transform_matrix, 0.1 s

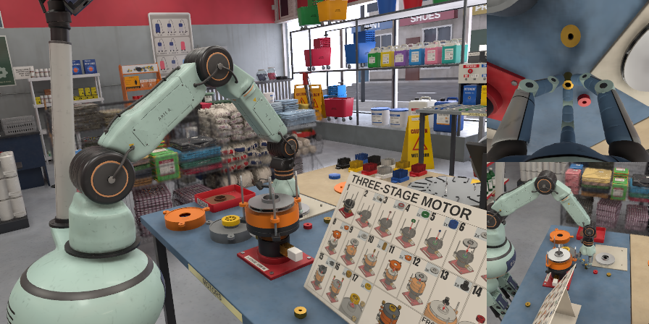R 519 43 833, 0 0 -100, 100 0 0, 13, tips 0 -15 146, 13 7 147, -12 7 146. Base. Camera -186 -898 1327, 50 83 -24, 85 -53 -8
matrix: 0.001 1.000 -0.002 0.519 1.000 -0.001 0.002 0.043 0.002 -0.002 -1.000 0.833; gripper: 0.013; thumb: 0.000 -0.015 0.146; index: 0.013 0.007 0.147; middle: -0.012 0.007 0.146
base: 0.000 0.000 0.000

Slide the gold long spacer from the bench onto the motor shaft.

gripper: 0.000; thumb: 0.000 -0.009 0.143; index: 0.004 0.002 0.142; middle: -0.004 0.002 0.142
